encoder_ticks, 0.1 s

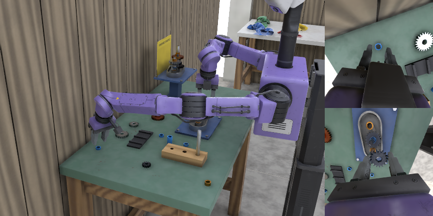R joints 100 19 96 113 57 126 130, 354 -2 149, 2 -11 -99, -98 -19 0, 46. L joints 96 31 67 42 -41 -73 -9, 725 313 50, 30 -20 -93, -56 -83 0, 36. Torso joints 715. Base. Camera 96 1508 807, 26 -87 -42, -95 -30 2
3189,2266,3136,3333,2700,3481,3522,46,3144,2406,2808,2528,1586,1214,1945,36,715,0,0,2048

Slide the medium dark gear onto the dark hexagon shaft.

3172,2308,3138,3334,2686,3496,3609,41,3145,2407,2808,2528,1586,1214,1945,36,715,0,0,2048
